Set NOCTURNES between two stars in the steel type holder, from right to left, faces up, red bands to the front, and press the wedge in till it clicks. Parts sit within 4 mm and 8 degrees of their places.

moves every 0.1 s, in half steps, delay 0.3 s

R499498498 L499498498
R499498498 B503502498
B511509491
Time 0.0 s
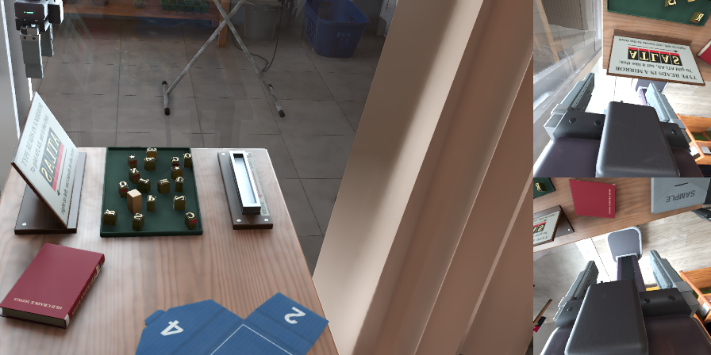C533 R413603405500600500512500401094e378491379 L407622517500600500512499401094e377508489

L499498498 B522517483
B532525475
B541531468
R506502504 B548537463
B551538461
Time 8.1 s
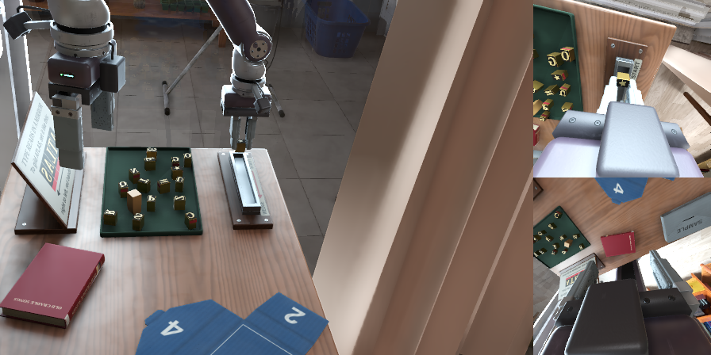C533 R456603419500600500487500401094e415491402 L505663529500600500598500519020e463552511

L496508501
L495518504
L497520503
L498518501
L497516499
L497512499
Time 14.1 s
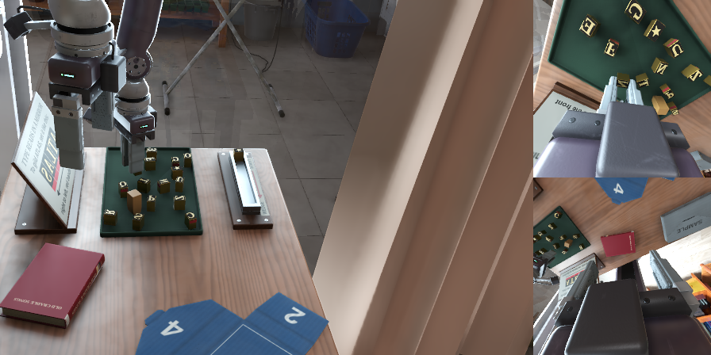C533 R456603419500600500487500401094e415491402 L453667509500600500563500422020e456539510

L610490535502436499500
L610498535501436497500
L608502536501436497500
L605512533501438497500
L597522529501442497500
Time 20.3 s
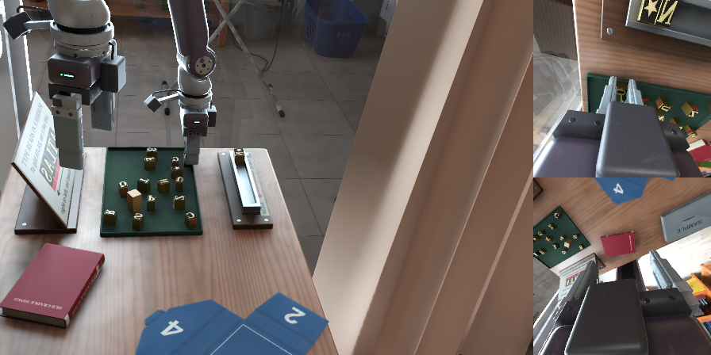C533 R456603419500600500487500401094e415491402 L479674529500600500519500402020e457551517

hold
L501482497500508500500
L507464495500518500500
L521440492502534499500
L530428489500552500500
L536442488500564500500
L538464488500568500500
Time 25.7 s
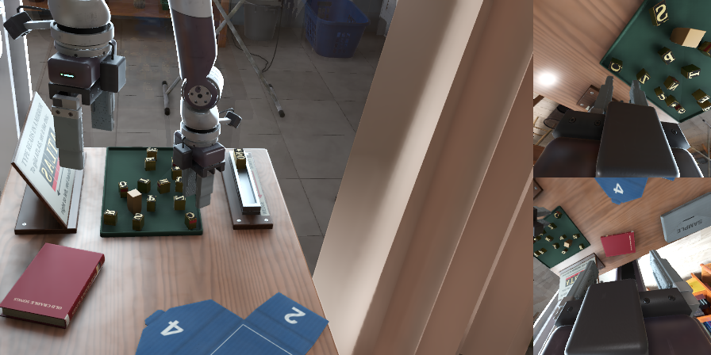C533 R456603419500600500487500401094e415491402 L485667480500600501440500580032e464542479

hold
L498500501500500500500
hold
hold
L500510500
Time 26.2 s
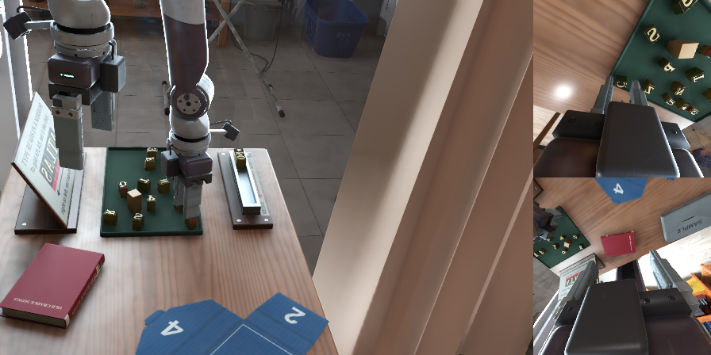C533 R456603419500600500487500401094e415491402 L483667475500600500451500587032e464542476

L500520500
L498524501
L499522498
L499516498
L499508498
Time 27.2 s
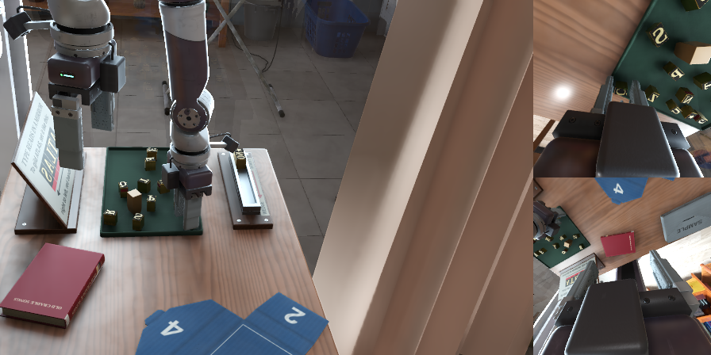C533 R456603419500600500487500401094e415491402 L483674475500600500451500587032e465548475

hold
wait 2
L503484507500492500500
L510466522500480500500
L527444548500460500500
L541434574500440500500
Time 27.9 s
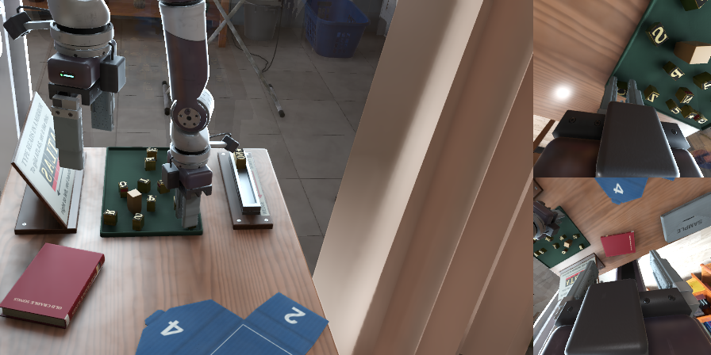C533 R456603419500600500487500401094e415491402 L483674475500600500451500587020e465548476

L550450590502426499500
L551476594503422501500
L552494596503420501500
L554500597502420499500
L550502592502424499500
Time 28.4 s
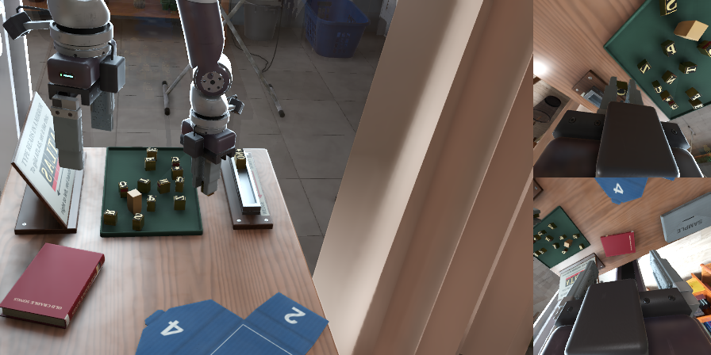C533 R456603419500600500487500401094e415491402 L491662489500600499420501560020e464539487

L547502585502428499500
L532502561502448499500
L518500536501468497500
L508498514
L501498504502496499500
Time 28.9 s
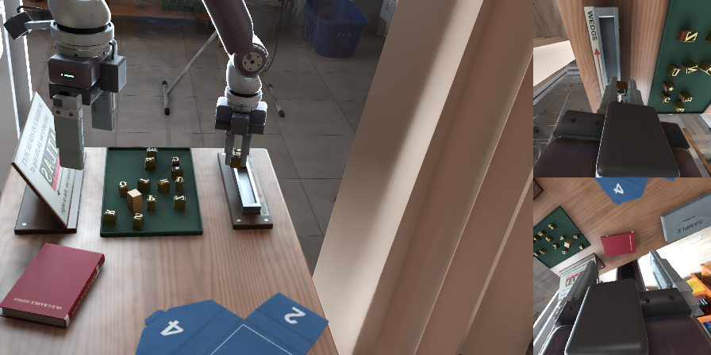C533 R456603419500600500487500401094e415491402 L506662515499600499400499491020e465550503

hold
hold
L497510499
L497522499
L497524499
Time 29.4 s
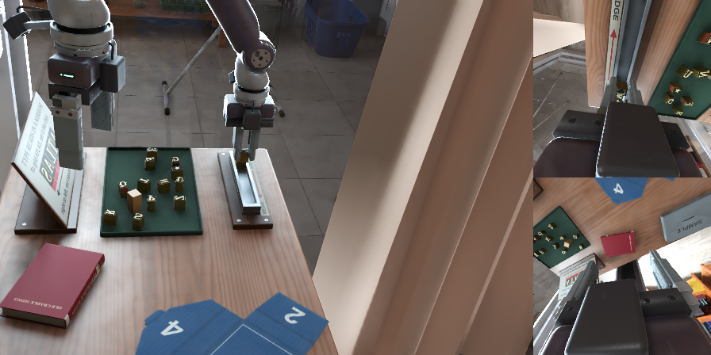C533 R456603419500600500487500401094e415491402 L507662518500600500402500481020e465551504

L498518501
L498514501
L498512501
L496508501
L497502503
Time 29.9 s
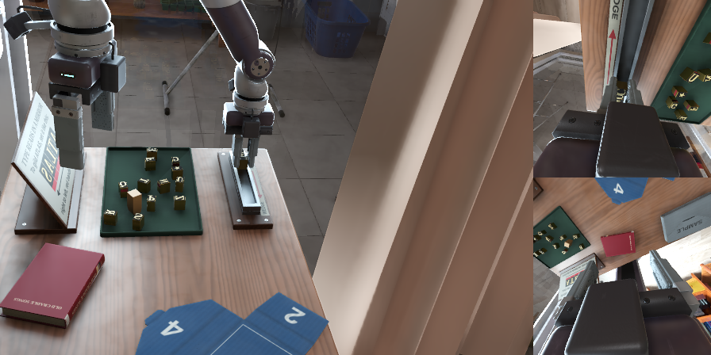C533 R456603419500600500487500401094e415491402 L507667518500600500402500482020e465556504

L497498503
hold
hold
hold
L499498498500500500510
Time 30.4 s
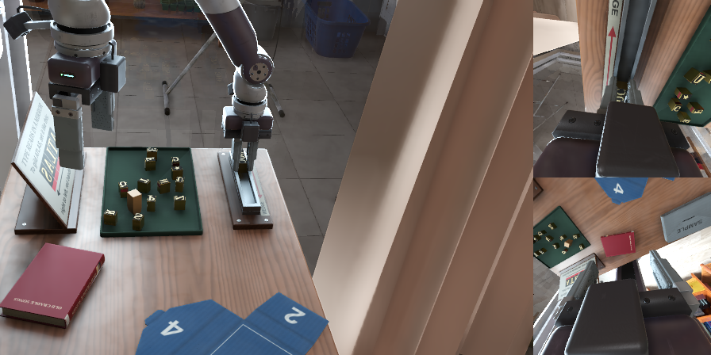C533 R456603419500600500487500401094e415491402 L507670519500600500402500482020e465558505

L499498498500500500508
hold
hold
L497490499
L497476499
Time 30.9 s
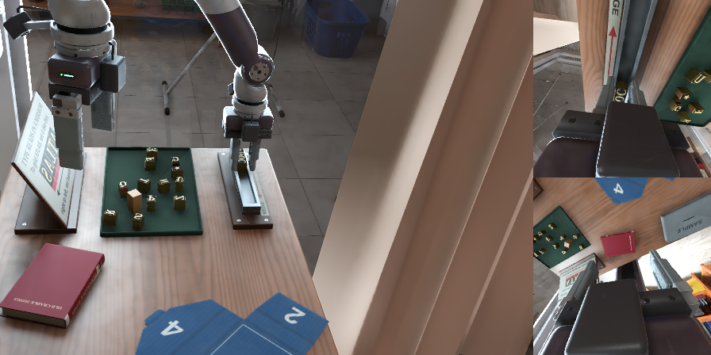C533 R456603419500600500487500401094e415491402 L507670519500600500402500482028e465558505

L490468497500502500500
L482470492500504500500
L459482482500512500500
L427494470500522500500
L402500462500530500500
Re502502499 L392504458500534500500e491458493
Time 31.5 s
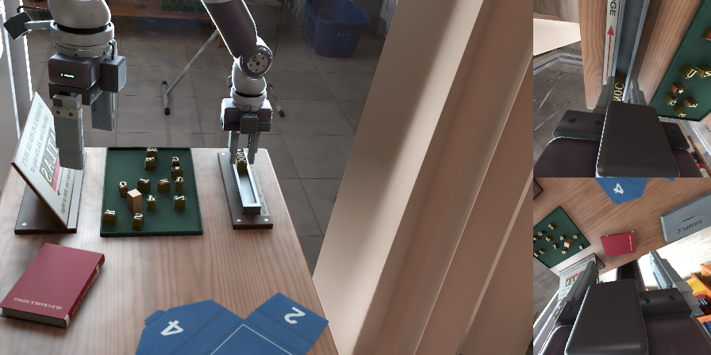C533 R456603419500600500487500401094e415491402 L506665519500600500401500483028e464552505

L389508457498534501500
L389510457499534503500
L390510459501534502500
Re500502500 L394508457500532500500e496496491
L412504465500526500500
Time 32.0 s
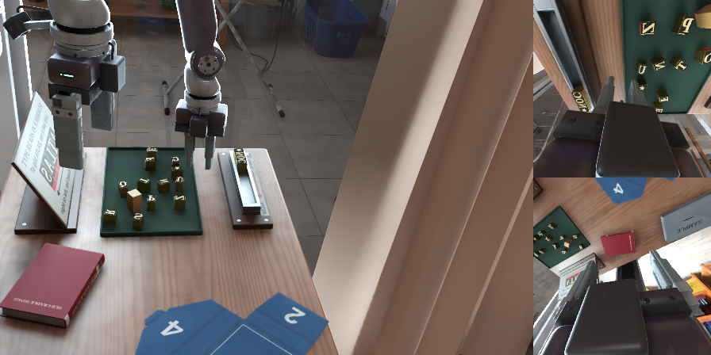C533 R456603419500600500487500401094e415491402 L482665509501600500400501509028e461541503

L442502477501516502500
L470500488498508501500
L490500495498504501500
L497500499
hold
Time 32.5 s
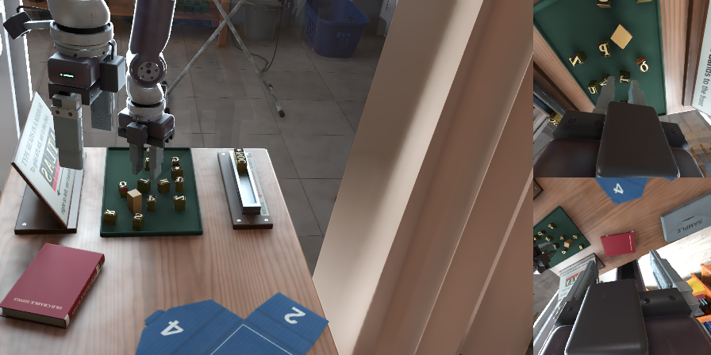C533 R456603419500600500487500401094e415492402 L459667500500600501406500533028e460539500

hold
L500508500
L500518500
L497518499
L499512498
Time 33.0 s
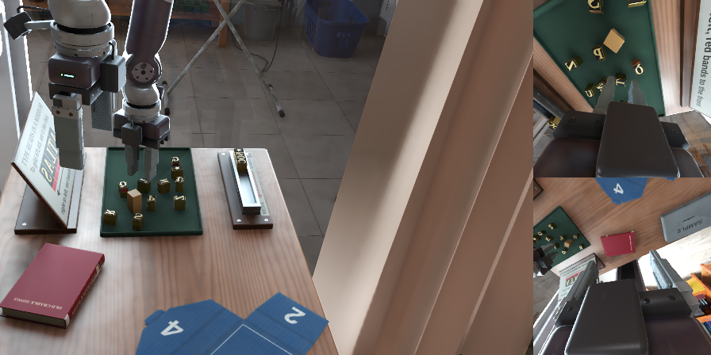C533 R456603419500600500487500401094e415492402 L457667500500600500406500535028e460540500

L499512498
L497512499
L497510499
L497506499
L499502498
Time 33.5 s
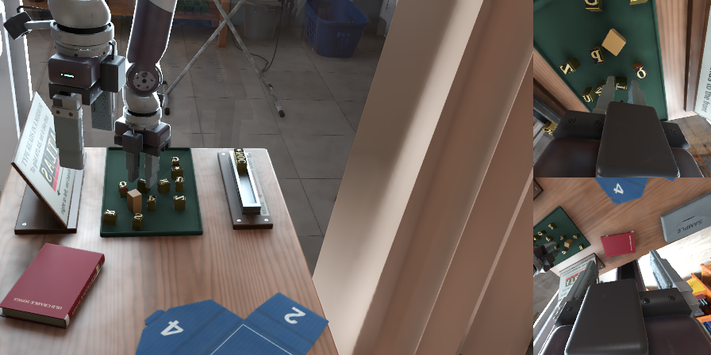C533 R456603419500600500487500401094e415492402 L458672500500600500406500535028e461544501

hold
hold
hold
L497498499500500500472
hold
hold
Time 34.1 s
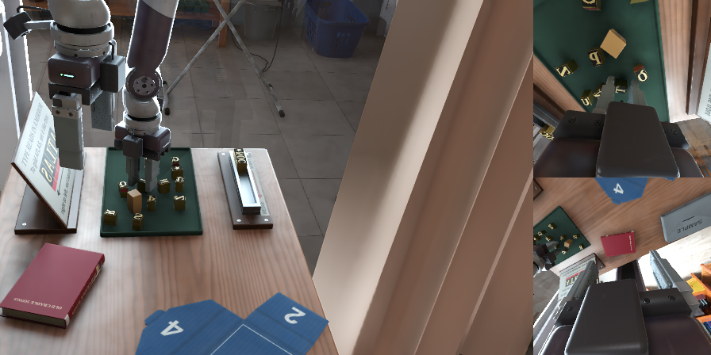C533 R456603419500600500487500401094e415492402 L458674500500600500406500535028e461546501

hold
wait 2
L498484501
L500466500500494500500
L507446502500478500500
L517436504500460500500
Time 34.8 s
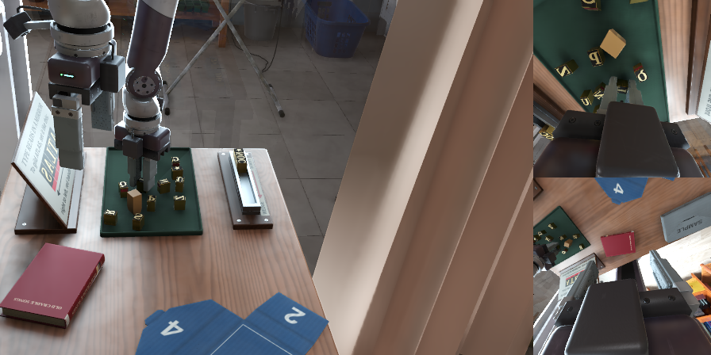C533 R456603419500600500487500401094e415492402 L458674500500600500406500535020e461546501

L526450507500442500500
L533476509501428502500
L536492510501422502500
L538498509500422500500
L536498510501422497500
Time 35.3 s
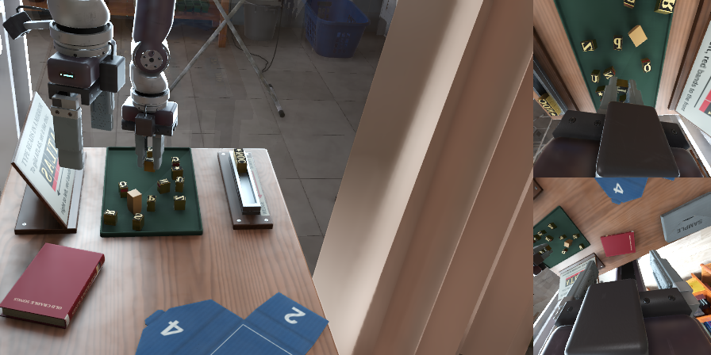C533 R456603419500600500487500401094e415492402 L462661501500600500400500502020e459534500

L534498511501422497500e503506501
Re501500502 L534498511500422500500e498508501
L536498510501422502500e501510497
L536498510500420500500
L535500508502422499500
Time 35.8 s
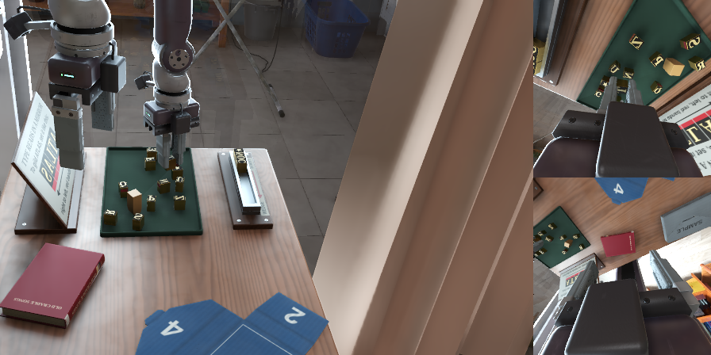C533 R456603419500600500487500401094e415492402 L472662505501600500423500436020e460534501

L536498510502422499500
L534498511500420500500
L534498511499420498500
L536498510499420498500
L536498510501422497500
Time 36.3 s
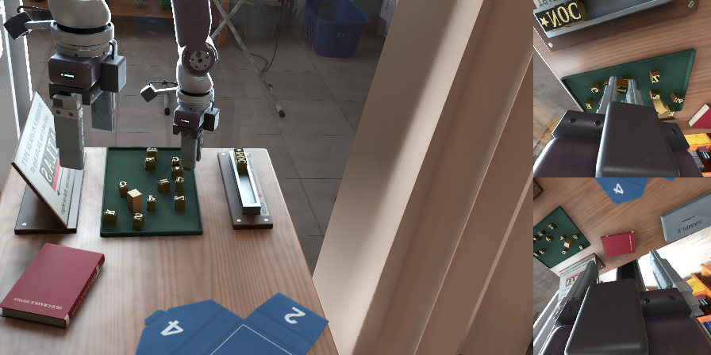C533 R456603419500600500487500401094e415492402 L483662508499600500492500400020e461538501

L536498510502422499500
L535498508500422500500
L535498508499420498500
L534498511499420498500
L534498511502422499500
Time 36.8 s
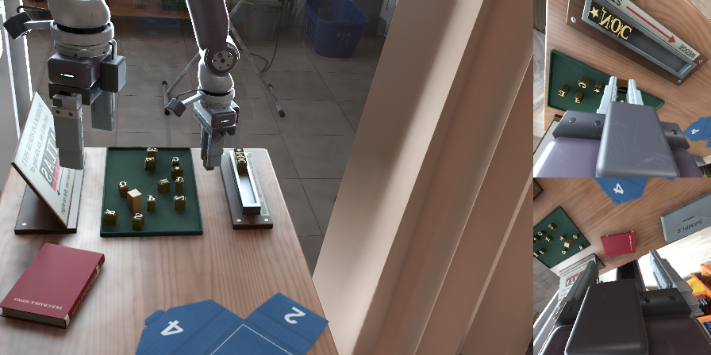C533 R456603419500600500487500401094e415492402 L492662510500600500553500415020e463541501

L534498511500422500500
L536498510501422497500
L535498508501424497500
L531498508501430497500
L521498505500450500500
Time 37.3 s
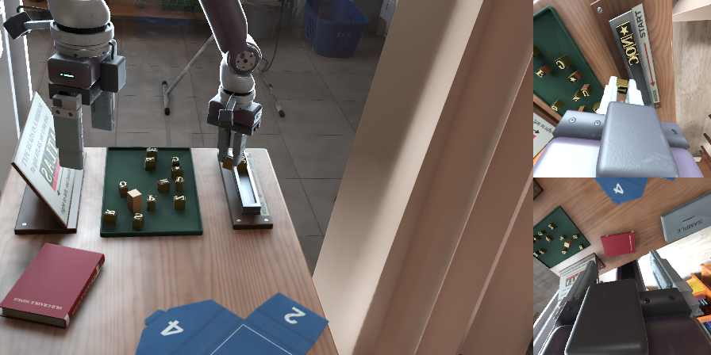C533 R456603419500600500487500401094e415492402 L501662513500600500596500471020e464546502

L512496504500470500500
L504496500499486498500
hold
L497498499500500500500
hold
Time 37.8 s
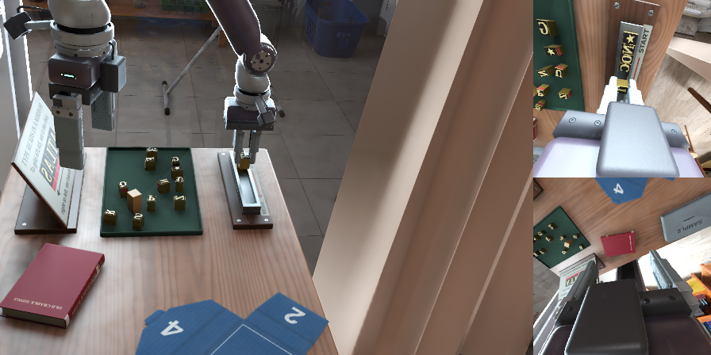C533 R456603419500600500487500401094e415491402 L508663515500600500598500518020e465550502

hold
hold
L497508499
L496518500
L496522501
L498518501
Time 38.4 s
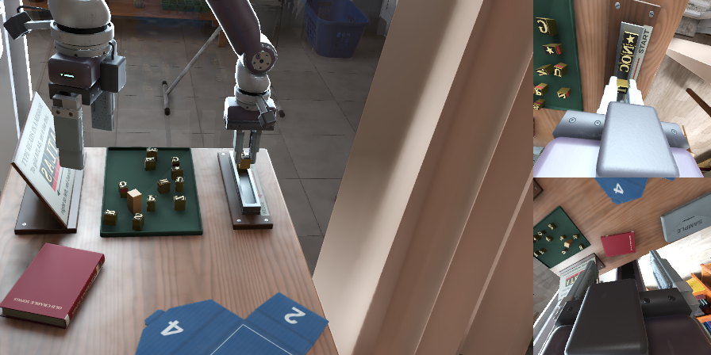C533 R456603419500600500487500401094e415492402 L508663515500600500598500518020e465551502

L499516498
L499512498
L497508499
hold
hold
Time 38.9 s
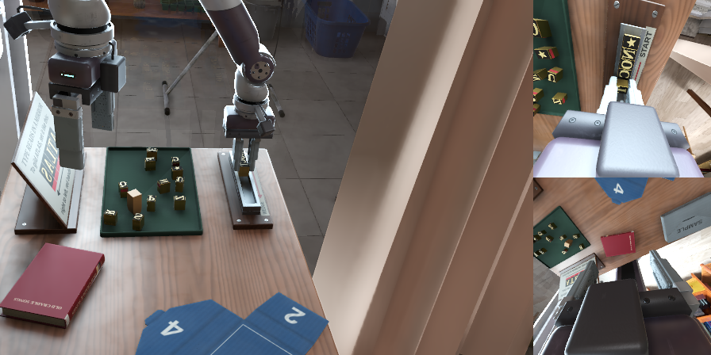C533 R456603419500600500487500401094e415491402 L508668516500600500598500518020e466556503

hold
L499498498500500500511
hold
hold
hold
L497490497
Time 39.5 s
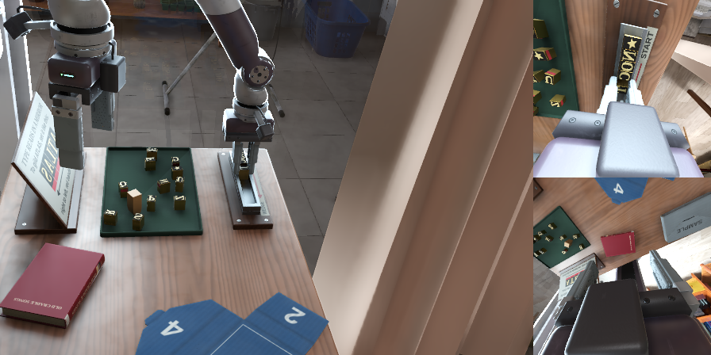C533 R456603419500600500487500401094e415491402 L508670516500600500598500518022e466557503

L495476498500498500500
L488468496500488500500
L475472490500470500500
L460480485500450500500
L448490481500434500500
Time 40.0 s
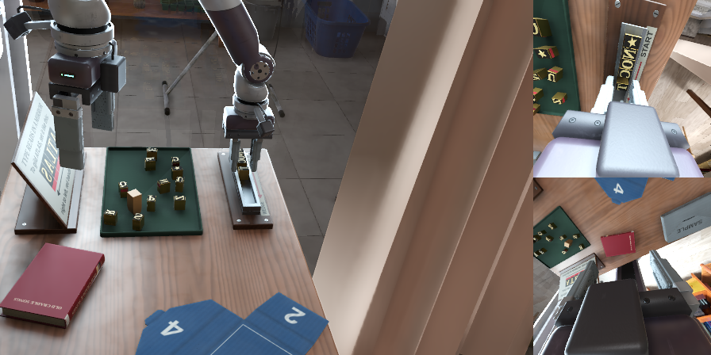C533 R456603419500600500487500401094e415492402 L507667516500600500598500519031e466555503

L440496478500426500500
L439498476500424500500
L440498478500422500500
L438500479500422500500
L438506479500424500500
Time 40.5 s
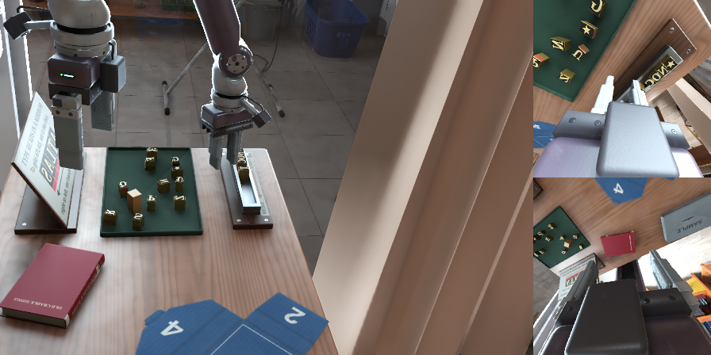C533 R456603419500600500487500401094e415492402 L496664511500600500575500566031e464545502

L443514479498426501500
L452516482499440503500
L468512489501462502500
L483508494500480500500
L492504497
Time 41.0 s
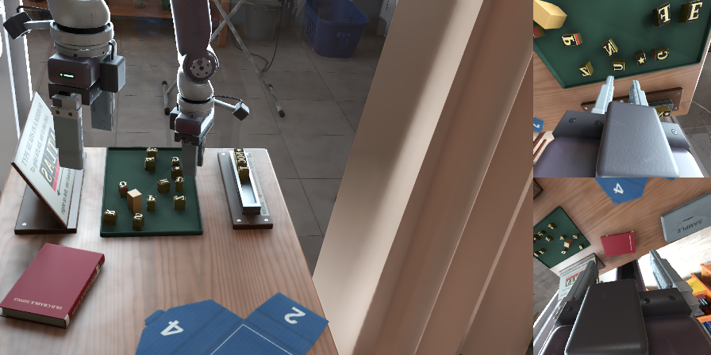C533 R456603419500600500487500401094e415492402 L481666506500600500516500599031e461541500

hold
hold
L497510499
L497522497500498500500
L497524497
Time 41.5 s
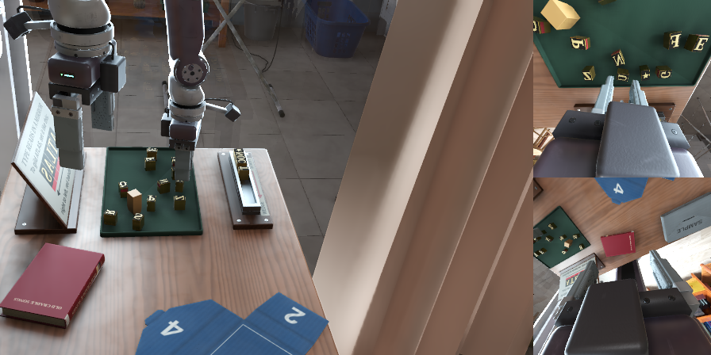C533 R456603419500600500487500401094e415492402 L478668505500600500503500600031e461542500

L499520498
L497514499
L500508500
L497502499
hold
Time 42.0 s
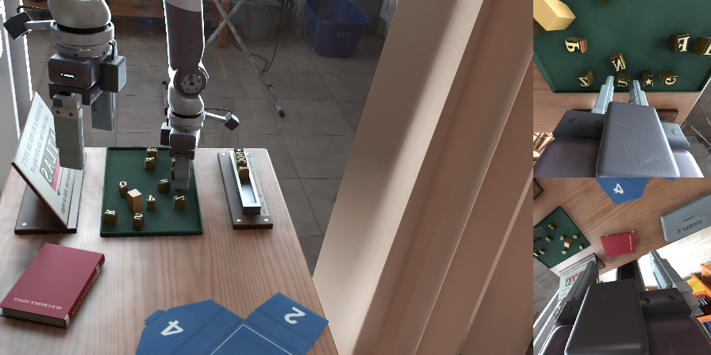C533 R456603419500600500487500401094e415492402 L477673505500600499502501600031e462547500

L497498499502500499469
hold
L499498498500500500500
hold
hold
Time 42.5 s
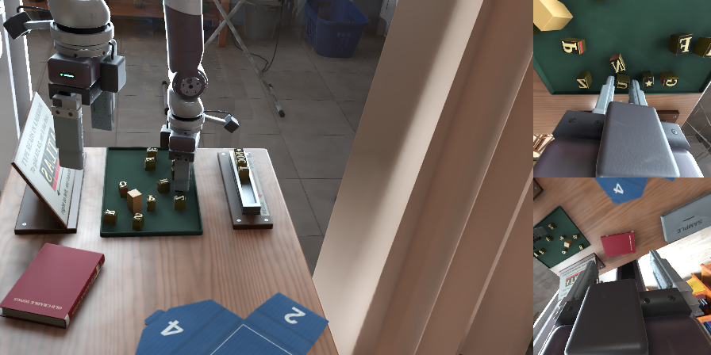C533 R456603419500600500487500401094e415492402 L478674505500600500502500600020e462548500

hold
L502484499500508500500
L511466500500518500500
L527440503500536500500
L542426503500552500500
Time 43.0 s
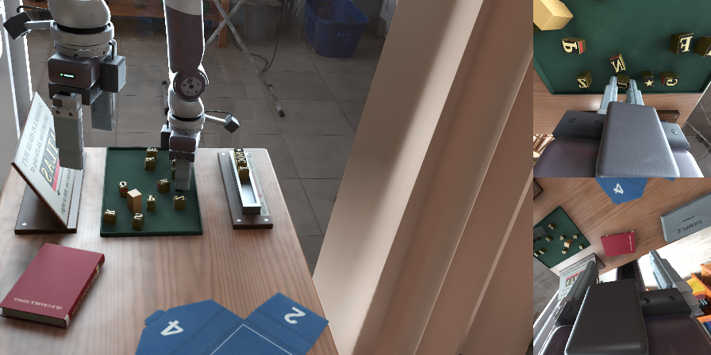C533 R456603419500600500487500401094e415492402 L478674505500600500503500600020e462548500

L551438504500564500500
L555464503500570500500
L555486503500570500500
L555494505500570500500
L555498505500570500500
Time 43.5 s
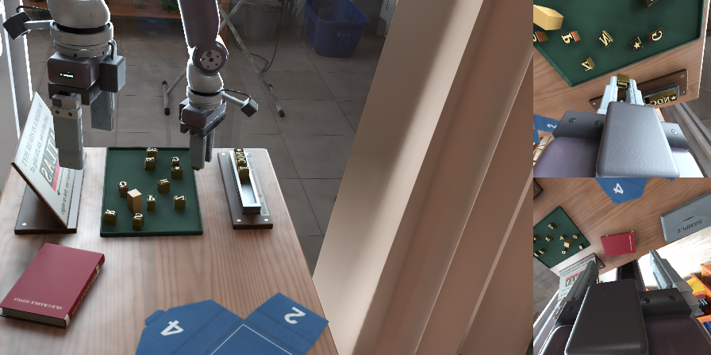C533 R456603419500600500487500401094e415492402 L487660506500600500544500590020e461538499

L553498505502570499500
L551504504501568497500
L548510503499562498500
L535512502500546500500
L520510501500526500500
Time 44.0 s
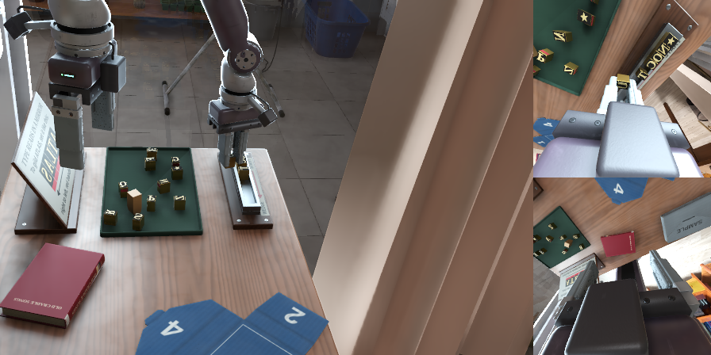C533 R456603419500600500487500401094e415492402 L502660508499600500589501546020e464543498

L506504500501512497500
hold
hold
L497498499
hold
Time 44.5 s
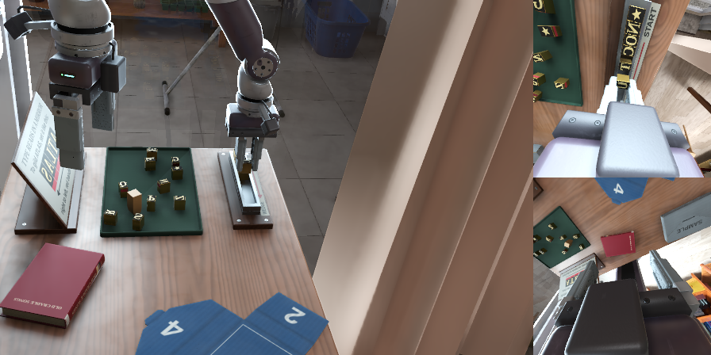C533 R456603419500600500487500401094e415491402 L509663508500600500598500518020e466550498

hold
L497508499
L498520501
L498522501
L498520501
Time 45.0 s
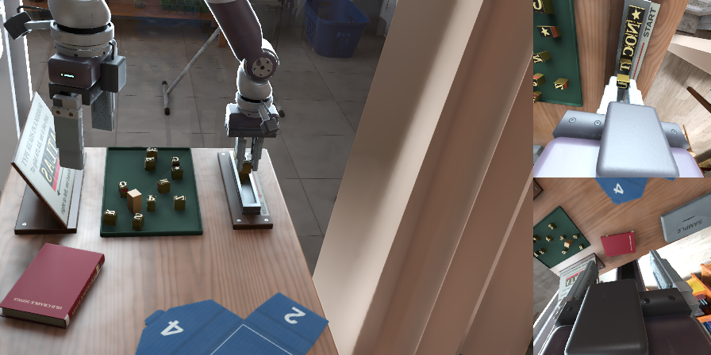C533 R456603419500600500487500401094e415492402 L509663508500600500598500518020e466550498

L497516499
L497512499
L497506503
L497502508
L495500508
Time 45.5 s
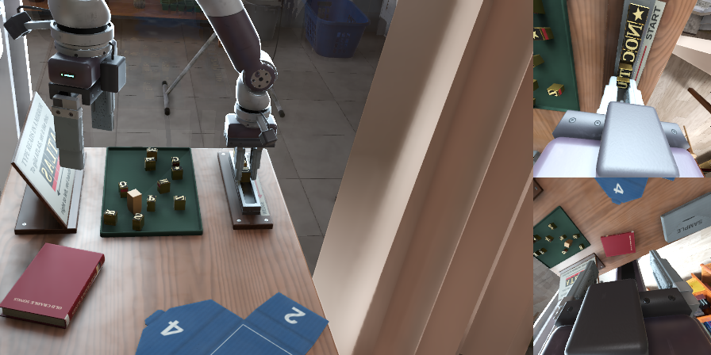C533 R456603419500600500487500401094e415492402 L509669509500600500598500518020e466556498

L497498510
L495496510
L495496510
hold
hold
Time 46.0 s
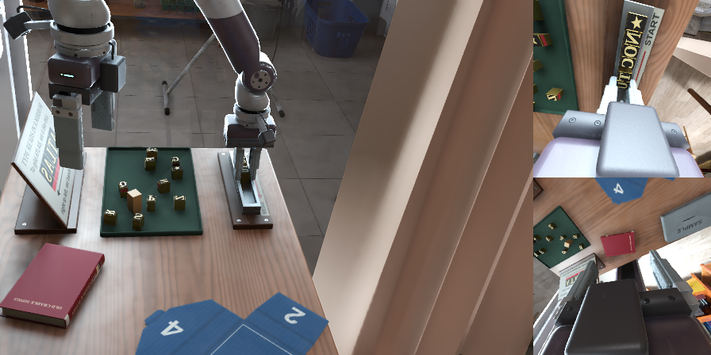C533 R456603419500600500487500401094e415491402 L509670511500600500598500518020e466557499

hold
L499498498500500500511
hold
hold
L497496499
L497488499
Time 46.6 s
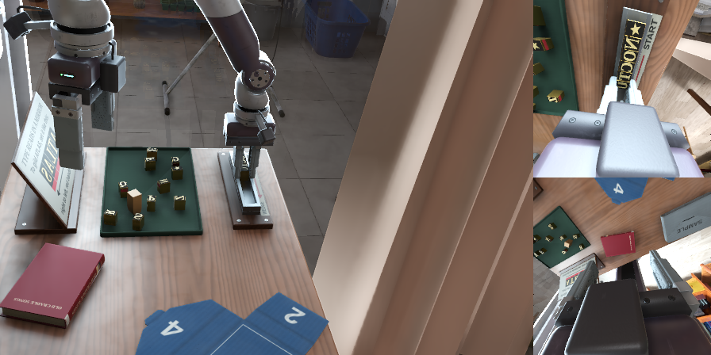C533 R456603419500600500487500401094e415492402 L508670512500600500598500518031e466557500

L497476499
L492470495
L483472489500502500500
L460482475500504500500
L432490457500506500500
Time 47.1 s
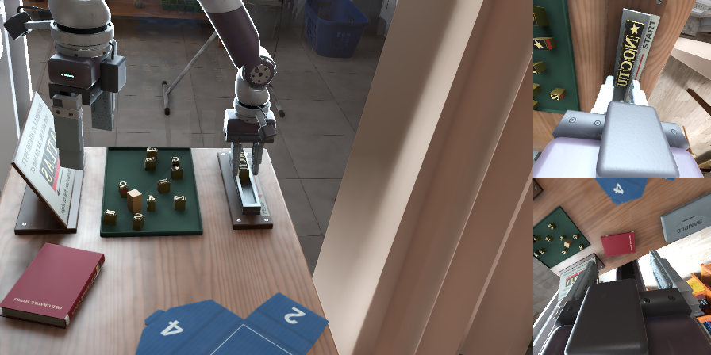C533 R456603419500600500487500401094e415492402 L508667512500600500598500518031e466555500

L410496444498510501500
Re502502499 L399498438499512503500e496454472
L397498437501512502500
L398498436500510500500
L398500436498510501500
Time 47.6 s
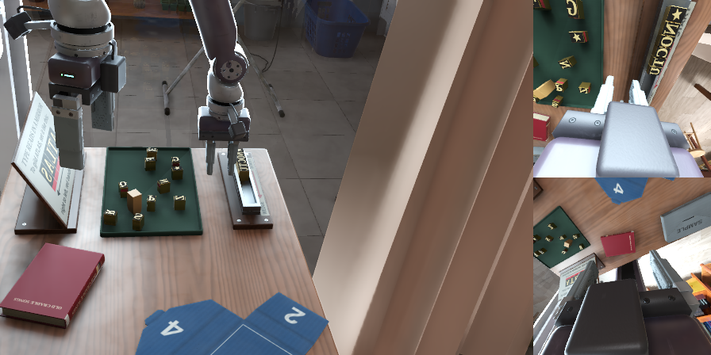C533 R456603419500600500487500401094e415492402 L493664503501600500599499513031e464544497

L396500435498510501500
L394500436499512503500
L397500437501512502500
L408500443500510500500
L426500453498506501500
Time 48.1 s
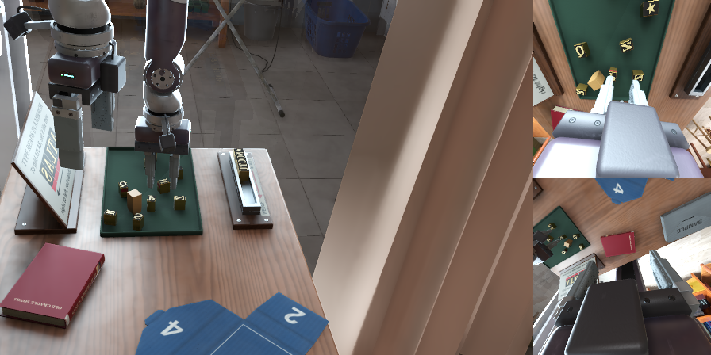C533 R456603419500600500487500401094e415492402 L467664486500600500600500503031e462536487

L450506470498504501500
L475514486
L492518497
L500514500
L498508501
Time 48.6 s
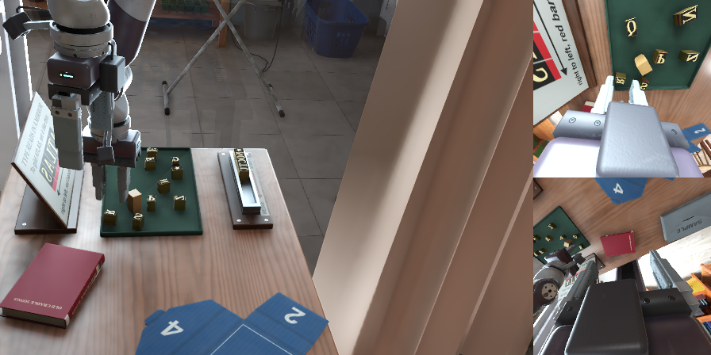C533 R456603419500600500487500401094e415492402 L448665474500600501600500496031e460539472

hold
L497500499
L499500498
hold
hold
hold
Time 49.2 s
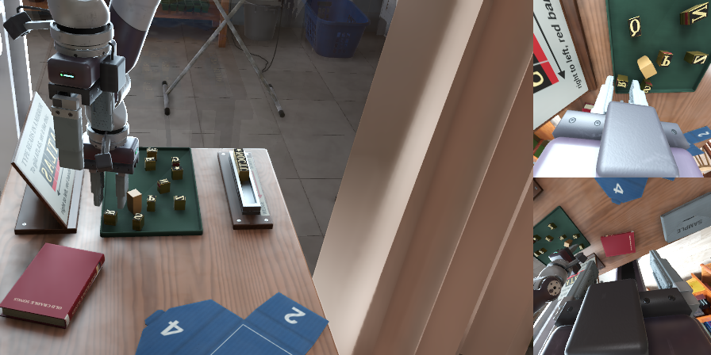C533 R456603419500600500487500401094e415492402 L448667475500600500600500496031e460541473

L500510500500502500500
L500520500
L500524500500502500500
L500520500
L498514501
L498508501
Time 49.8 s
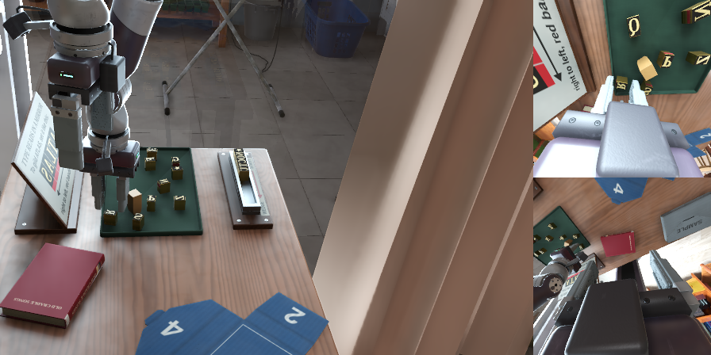C533 R456603419500600500487500401094e415492402 L448670474500600500600500495031e461543473

hold
hold
L499498498500500500469
hold
hold
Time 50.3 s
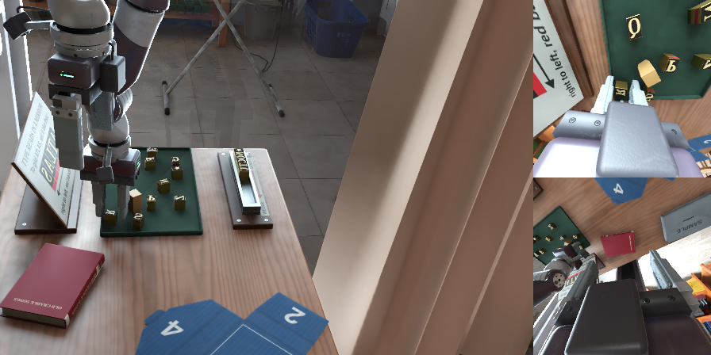C533 R456603419500600500487500401094e415492402 L448674475500600500600500495031e461547473

hold
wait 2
L497484499
L498466501
L503444503500508500500
L511430506500518500500
